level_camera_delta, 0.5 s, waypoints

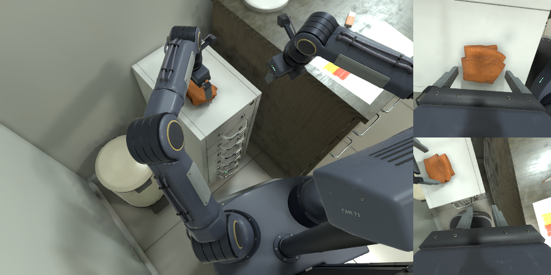R 184 668 499, -15 95 26, 87 0 49, 44. L -52 783 550, 7 99 7, 65 1 -76, 110. Base. Camera 1456, -2 91 41, 100 2 0

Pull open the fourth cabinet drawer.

L501538499
